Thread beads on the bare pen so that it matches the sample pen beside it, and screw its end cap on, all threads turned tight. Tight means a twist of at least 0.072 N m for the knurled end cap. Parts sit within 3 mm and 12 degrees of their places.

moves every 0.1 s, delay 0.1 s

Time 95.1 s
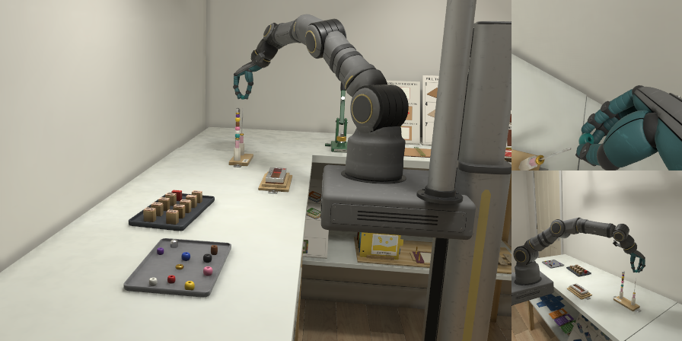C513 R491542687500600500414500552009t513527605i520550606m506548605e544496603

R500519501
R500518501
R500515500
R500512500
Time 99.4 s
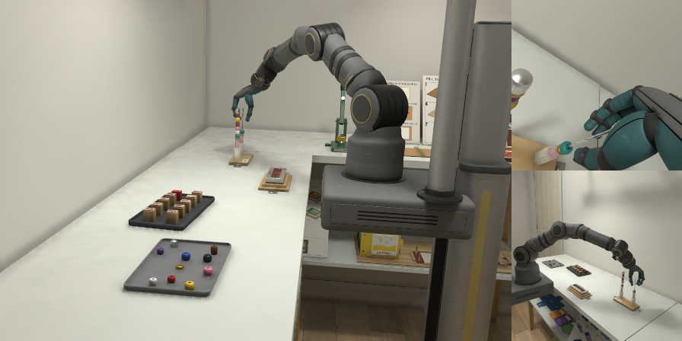C513 R490552686500600500414500552019t513523605i520555606m506556605e544497604

R478455455500498500500
R471474440500496500500e496463456
R467488430500496500500
R465496426500495500500
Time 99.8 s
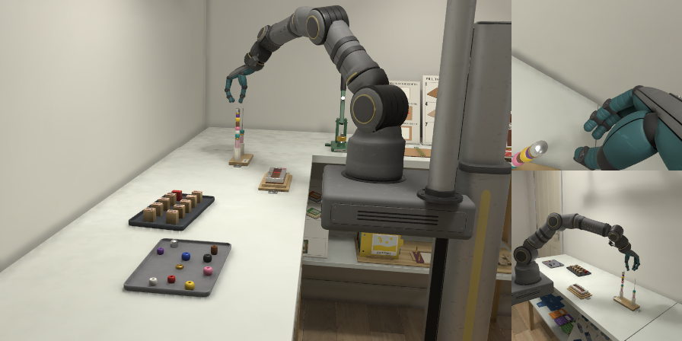C513 R483544671500600501413500549018t513523605i520554606m506555605e543485591

R464499424499495500500
R464500423499495500500
R464500423499495500500
R464500423500495500500
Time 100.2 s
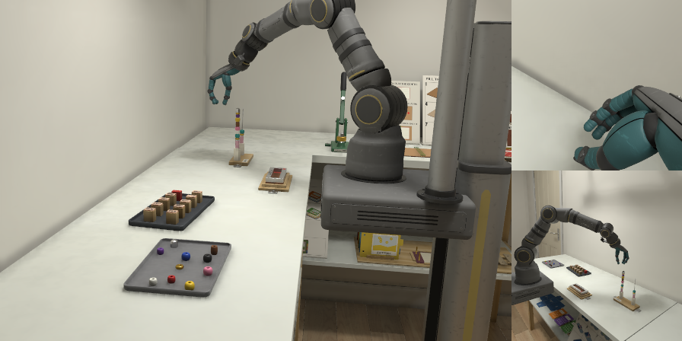C513 R471543646500600500410499544018t513523605i520554606m506555605e544478578

R464500423500495500500
R464500423500496500500
R465500423499496499500
R466500423499496499500
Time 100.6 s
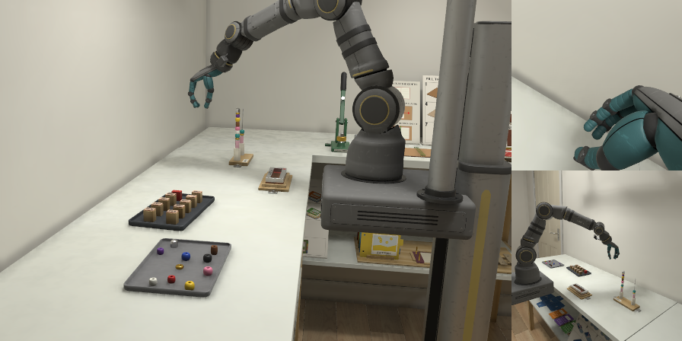C513 R460543622500600501408499540018t513523605i520554606m506555605e546474568

R468500422499495500500
R470500421500495500500
R472500420500496500500
R475500419500496500500
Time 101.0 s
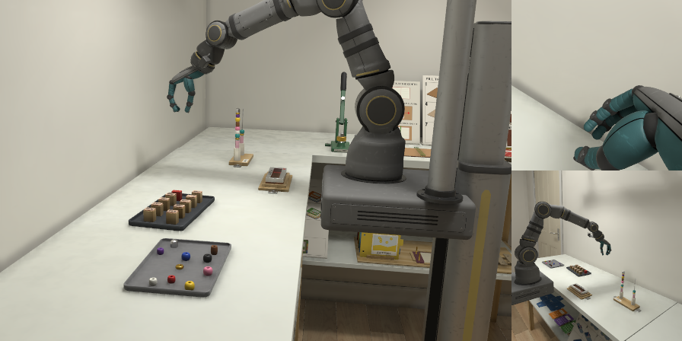C513 R450543597500600501406500535018t513523605i520554606m506555605e545474561

R477500419499495500500
R481500418499495500500
R484500418500495500500
R488500417500495500500
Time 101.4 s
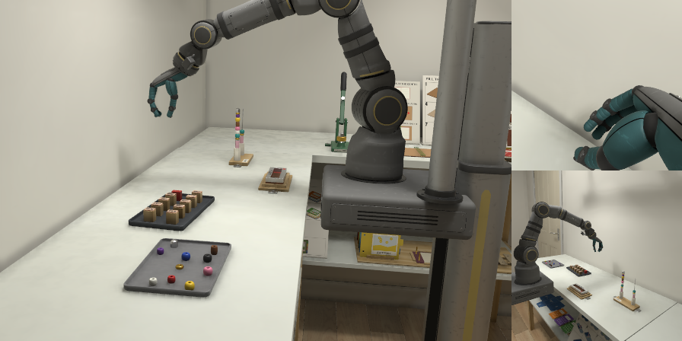C513 R444543571500600500405500531018t513523605i520554606m506555605e544474554

R492500416500495500500
R496500416499495500500
R501500416500494500500
R506500416500494500500
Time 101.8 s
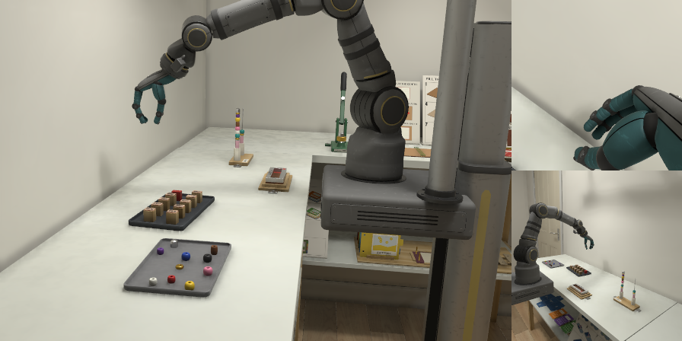C513 R442544544500600500403500525018t513523605i520554606m506555605e543475547

R511500417500494500500
R515500417499495500500
R517500418499495500500e505506472
R518500418500495500500
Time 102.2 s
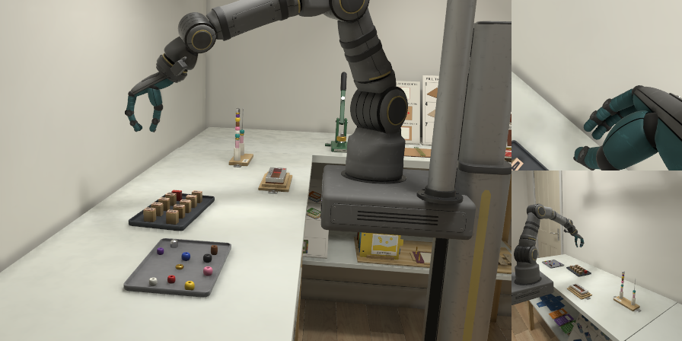C513 R446544517500600500402500519018t513523605i520554606m506555605e544477539

R518502419500495500500
R518505419500495500500
R518513420500495500500
R518521422499495500500
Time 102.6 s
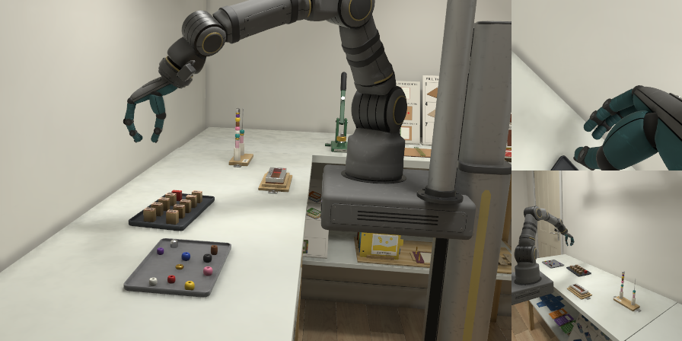C513 R452545491500600501401500514018t513523605i520554606m506555605e544481529

R517531426499495500500
R516539429499495501500
R515545432500495501500
R515549434500495501500
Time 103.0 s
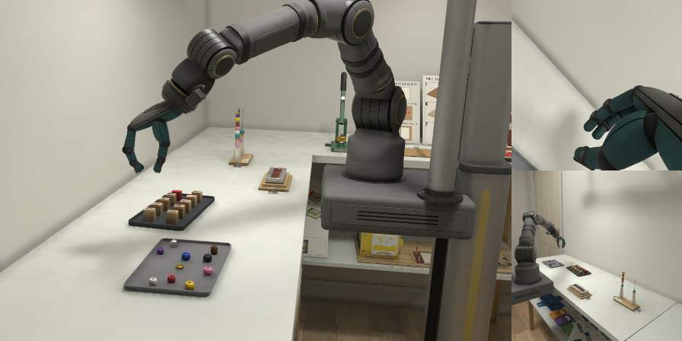C513 R457556468500600501400500509018t513523605i520554606m506555605e542491517

R515550436500495500500
R514550438499495500500
R512547449499496500500
R508541464
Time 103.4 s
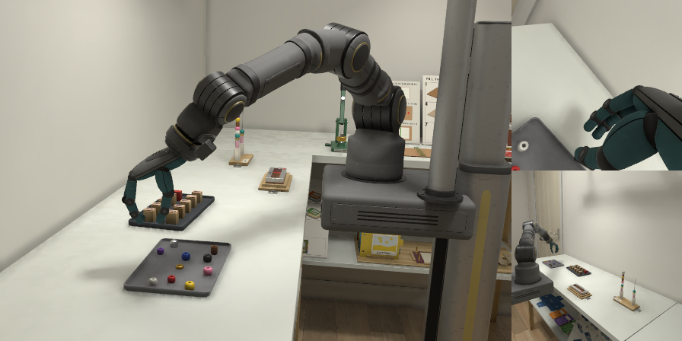C513 R461572448500600501400500504018t513523605i520554606m506555605e539507506

R505531480
R502518491
hold
hold
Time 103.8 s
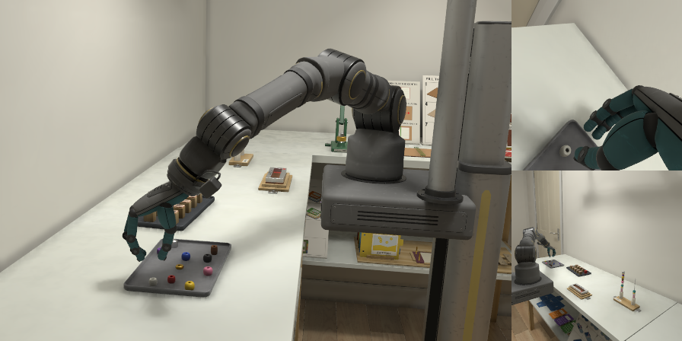C513 R463580442500600501400500503018t513523605i520554606m506555605e538515503

hold
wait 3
R500499502
hold
R500499502
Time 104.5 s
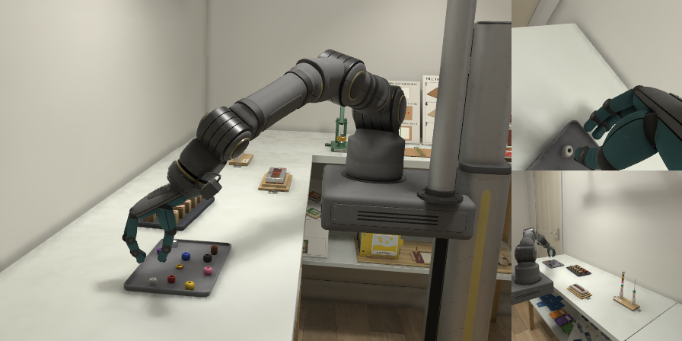C513 R463580442500600500400500503018t513523605i520554606m506555605e538515503

hold
hold
R501506502
R502513502
R502520502
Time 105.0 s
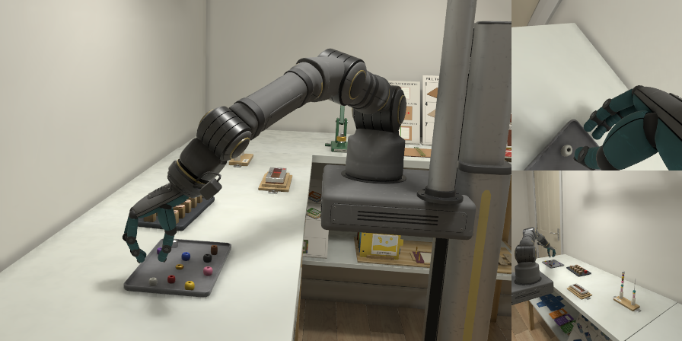C513 R463582443500600500400500503018t513523605i520554606m506555605e538515503

R502523501
R501521501
R500516501
R500510501
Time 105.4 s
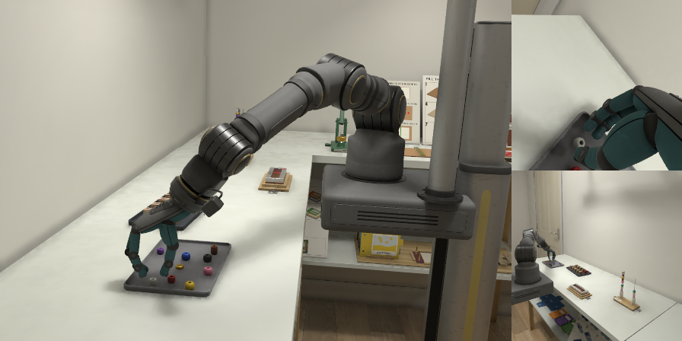C513 R463588443500600501400500503018t513523605i520554606m506555605e538518502

hold
hold
Rt499504500i500496500m500497500
Rt499506500i500494500m500495500
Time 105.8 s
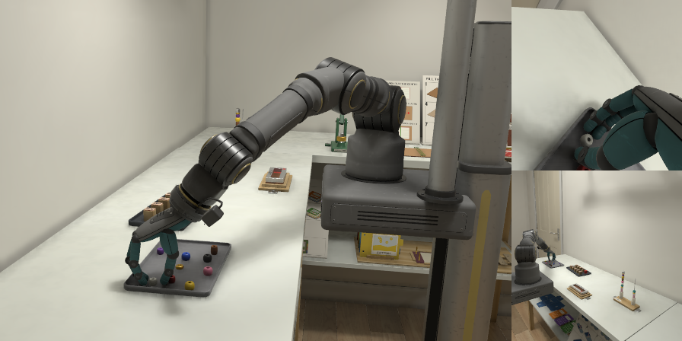C513 R463590443500600500400500503018t513524605i520554606m506555605e538518502

Ri500494500m500494500
Rt500506500i500494500m500494500
Rt500506500i500494500m500494500
Rt500501499i500498499m500494499
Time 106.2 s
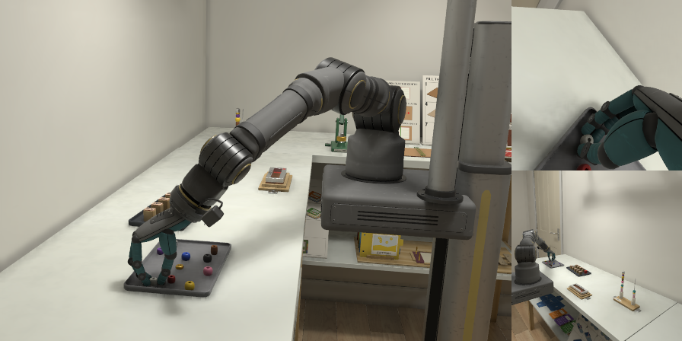C513 R463590443500600500400500503006t512529605i520548606m506548606e538518502

Rt501504499i499497499m500499499
Rt501504498
hold
hold
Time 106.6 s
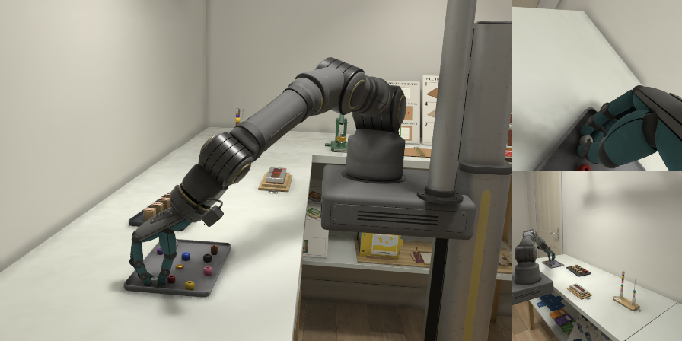C513 R463590443500600500400500503005t512529605i520547606m506548605e538518502

R500495501
R500489502
R499478502
R499468504
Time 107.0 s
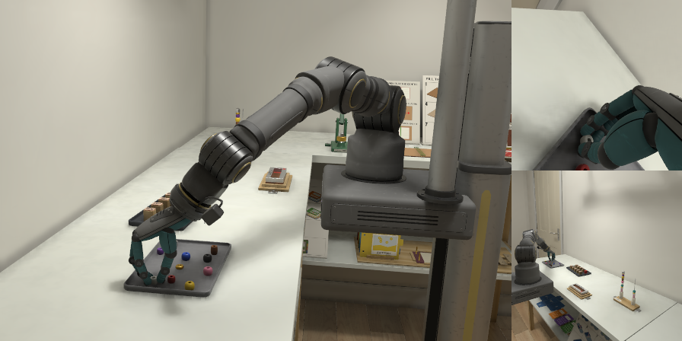C513 R463588443500600500400500503005t512529605i520547606m506548605e538517503

R497456513
R495448524500502500500
R492443538500503500500
R490442548500504500500
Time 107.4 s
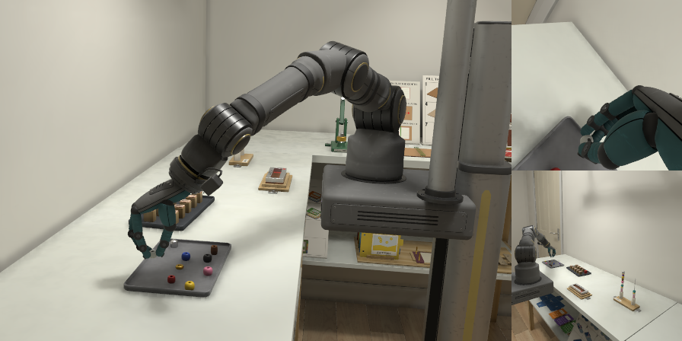C513 R462573449500600500400500504005t512529605i520547606m506548605e540505507

R488442554500504499500
R488442557500504499500
R487444559500505499500
R487448562500505500500
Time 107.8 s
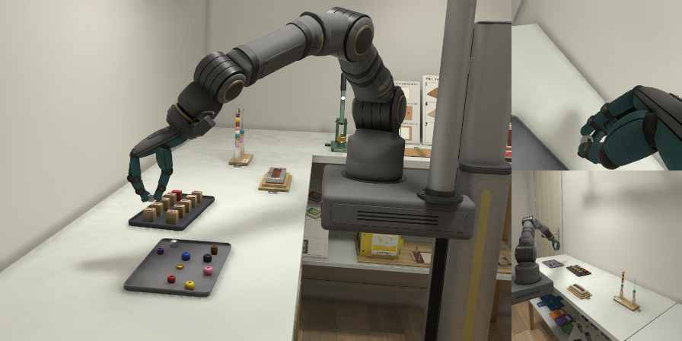C513 R458556463500600500400500508005t512529605i520547606m506548605e543490517

R486455566500505500500
R485464570500505500500
R484475575500505499500
R483485578501505499500
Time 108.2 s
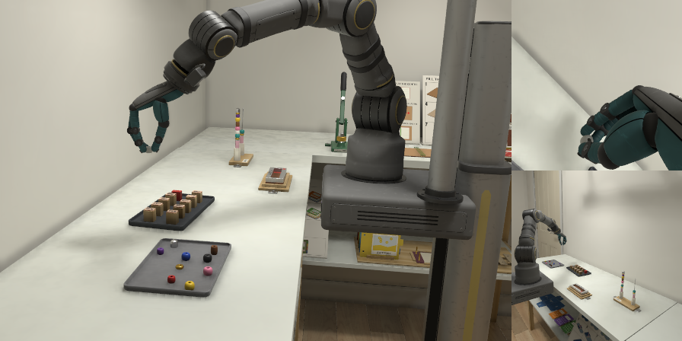C513 R454543484500600499401500513005t512529605i520547606m506548605e545481528

R482493579501504500500
R482497580500504500500
R482499580500505500500
R483499580500505500500
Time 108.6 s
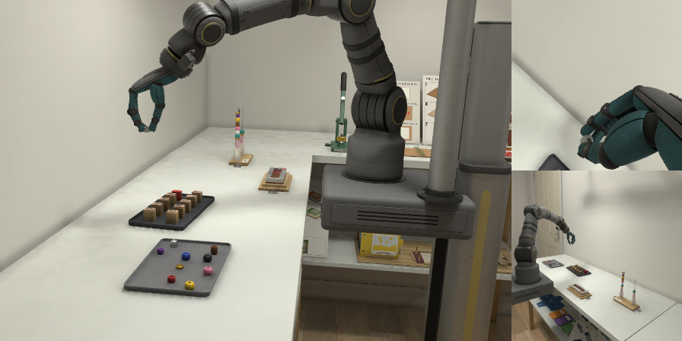C513 R448540509500600500402500518005t512529605i520547606m506548605e546476538

R485500580500505500500
R487500581500505500500
R491500582500505500500
R494499582500505500500
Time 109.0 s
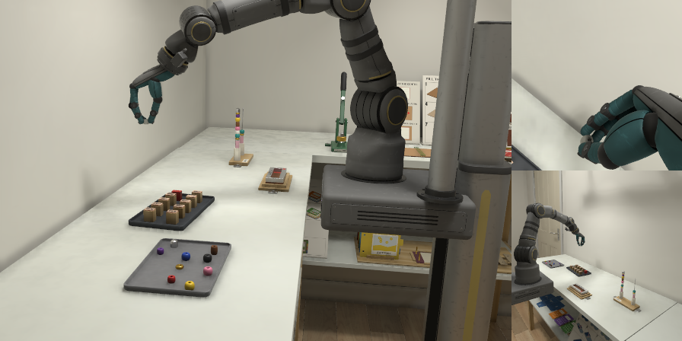C513 R443540534500600500403500523005t512529605i520547606m506548605e545475545

R498500582501505500500
R502500581500505500500
R507500581500505500500
R510500581500505500500
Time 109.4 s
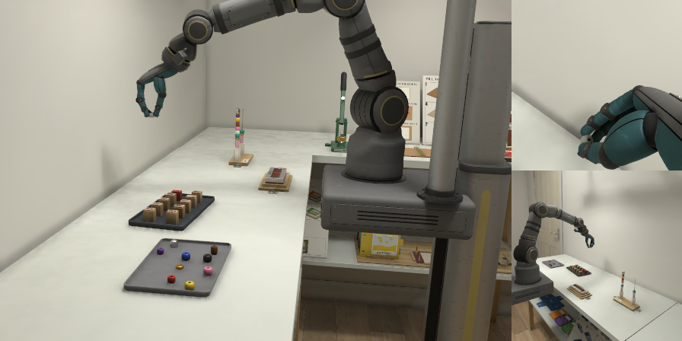C513 R442540560500600500404500528005t512529605i520547606m506548605e545474552

R514500581500505500500
R516500580501505500500
R520500579500505500500
R522500578501505500500
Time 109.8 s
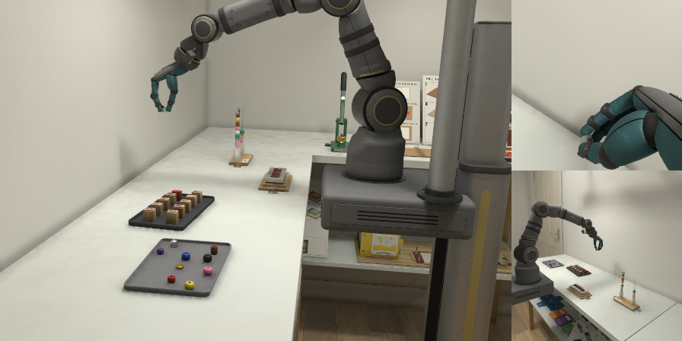C513 R447540585500600500406500533005t512529605i520547606m506548605e545473559

R525500578500505500500
R527500577500504500500
R529500577500504500500
R531499576501504500500
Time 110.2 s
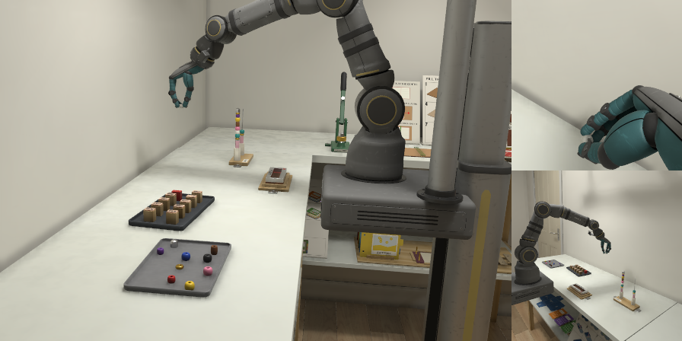C513 R454540610500600499407501538005t512529605i520547606m506548605e545474566

R532500575501504500500
R534500574500504500500
R534500573500504500500
R534500573500505500500
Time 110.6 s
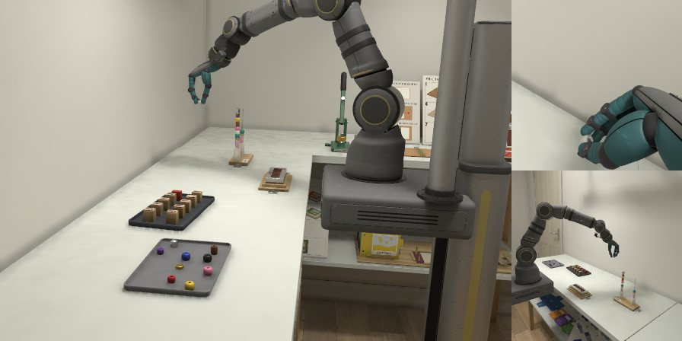C513 R464540634500600500409501542005t512529605i520547606m506548605e544476574

R534500573501505500500
R535500574501505500500
R535500574501504500500
R535500573500504501500
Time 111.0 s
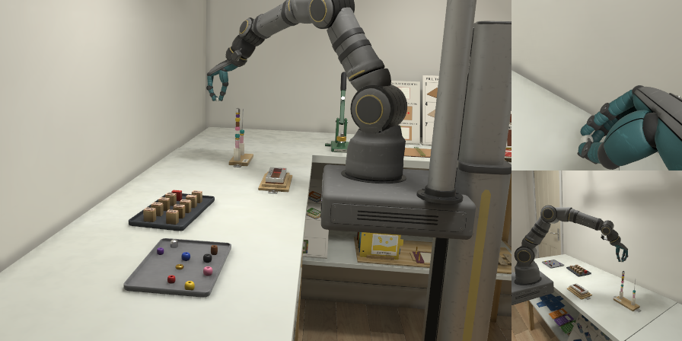C513 R475540657501600500412501547005t512529605i520547606m506548605e543482585

R534500572500504501500
R533501569500504500500
R527506556501503500500
R520510540501503500500
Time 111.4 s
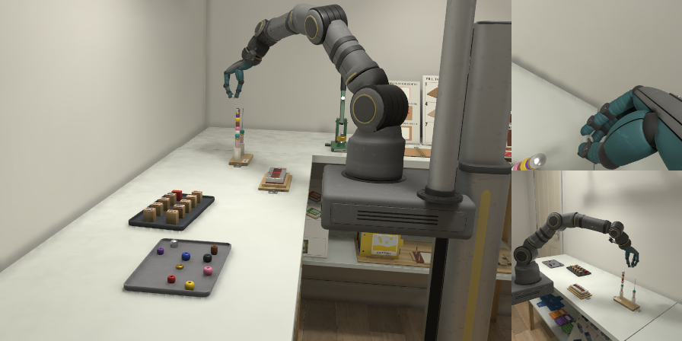C513 R487541682500600499414501551005t512529605i520547606m506548605e543493600

R511508523
R505505511
hold
hold
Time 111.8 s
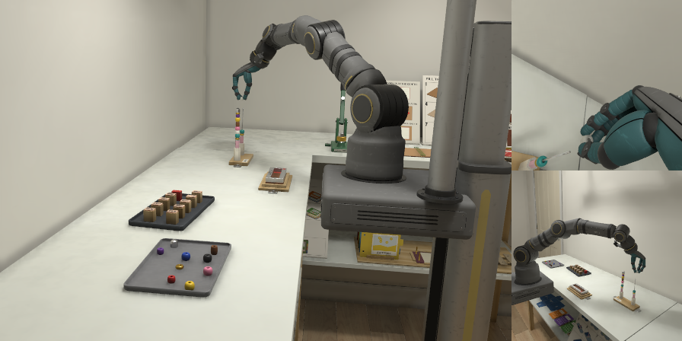C513 R490543688500600500415500552005t512529605i520547606m506548605e543497604

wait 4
R499500499
hold
hold
R500499499
hold
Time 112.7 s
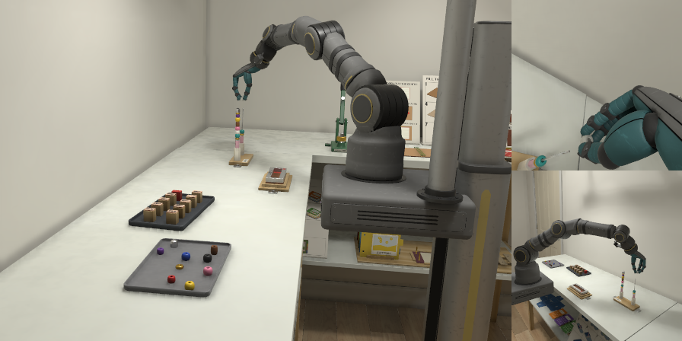C513 R490543688500600500415500552005t512529605i520547606m506548605e543497604

hold
hold
R502507498
R503514496e497496496
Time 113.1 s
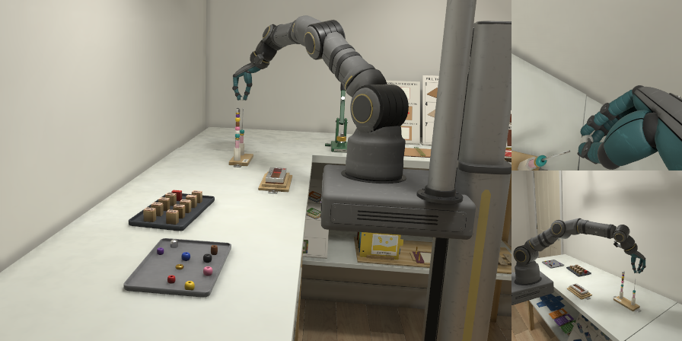C513 R490544687500600500415500552005t512529605i520547606m506548605e543497604

R503518496
R502517497
R501515499
R501515500
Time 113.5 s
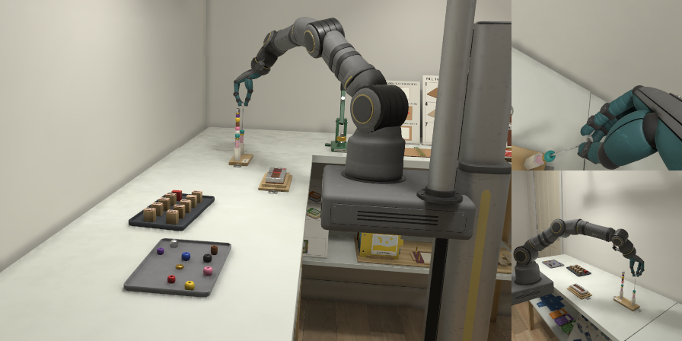C513 R491549687500600500415500552005t512529605i520547606m506548605e543496602

R500520500
R500527500
R500533500
R500535500
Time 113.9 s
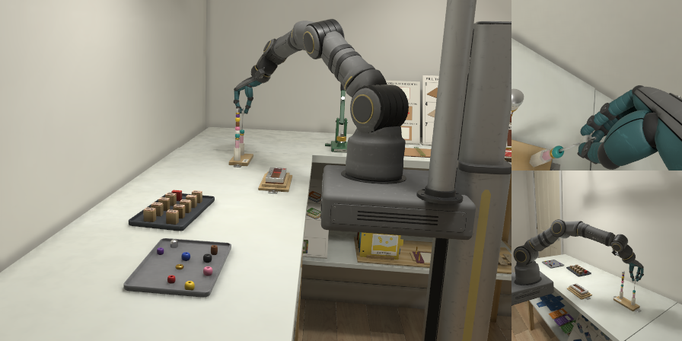C513 R491558687500600500415500552005t512529605i520547606m506548605e542497603

R500533500
R500528500
R500518500
R500509499
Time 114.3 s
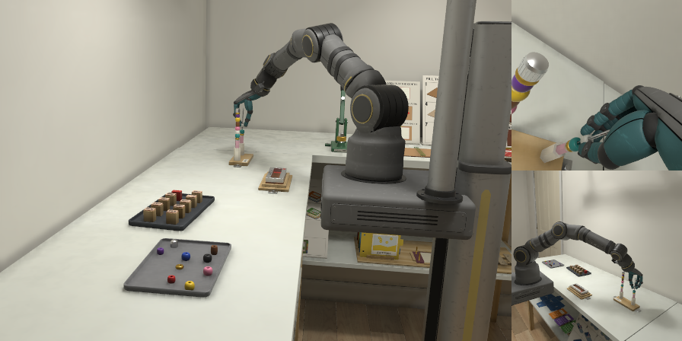C513 R491566687500600500415500552005t512530604i520548606m506548605e542499605

R500503499
hold
R500500500
hold
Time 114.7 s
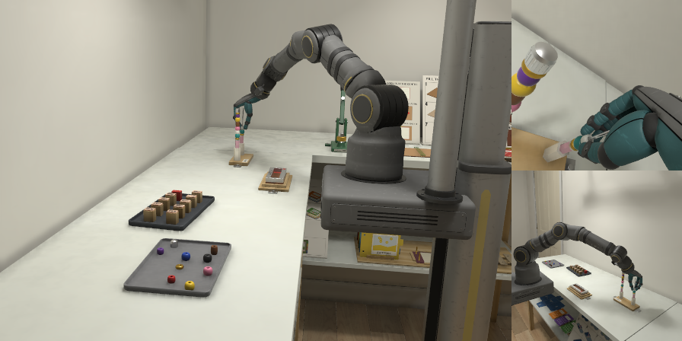C513 R491567687500600500415500552005t512530604i520548606m506548605e542499605

Rt501502500
Rt500501500i500499500m500499500
Rt500499500i500501500m500501500
Rt500499500i500501500m500502500
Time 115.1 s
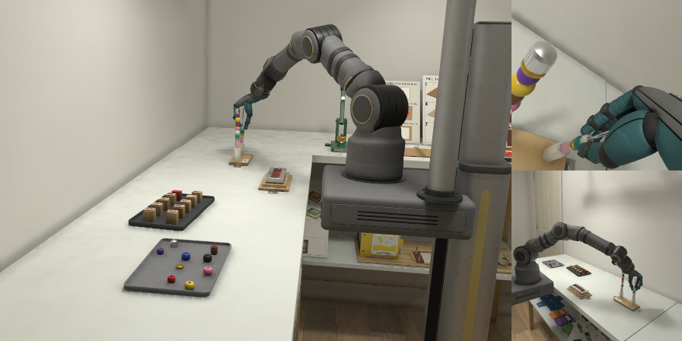C513 R491567687500600500415500552006t512529605i520548607m506549606e542500605

Rt500498500i500502500m500502500
Rt500497500i499503500m500503500
Rt500494500i500507499m500506500
Rt501496500i500506499m500504500
